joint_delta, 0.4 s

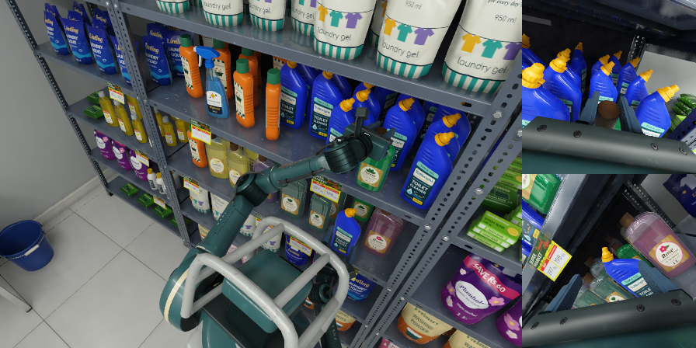R joints 8 1 -42 112 -57 -44 -91, 511 -2 235, 99 11 5, 12 -80 -59, 100. L joints 100 8 -52 83 26 -82 -134, 608 -3 643, 97 -18 -15, -18 -98 -2, 34. Torso joints 477. Base. Camera -144 -125 1168, 58 40 -71, 57 -82 -1

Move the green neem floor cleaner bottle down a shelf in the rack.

R499500500501499500500500 L527464506373544527448467
